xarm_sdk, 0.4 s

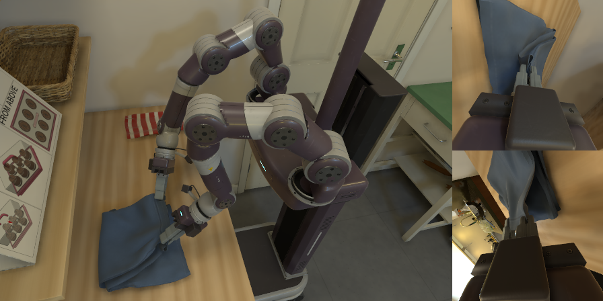R 456 -2 935, 26 67 -70, -29 -63 -72, 3. L 453 144 916, 75 9 -66, 65 5 76, 9. Base. Camera 450 596 1755, -22 -66 -72, -97 25 7
right.set_servo_cartesian([455.8, -1.7, 935.2, -134.2, 1.7, -23.0])
right.set_gripper_position(31)
left.set_servo_cartesian([453.4, 143.5, 915.5, 130.9, -1.3, 96.0])
left.set_gripper_position(78)
base.move(0.0, 0.0, 0.0)

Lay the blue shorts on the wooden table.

right.set_servo_cartesian([453.0, -0.3, 930.9, -134.5, -0.3, -21.5])
right.set_gripper_position(0)
left.set_servo_cartesian([450.2, 143.6, 910.6, 131.0, -1.1, 96.0])
left.set_gripper_position(64)
base.move(-0.2, 0.0, 0.0)
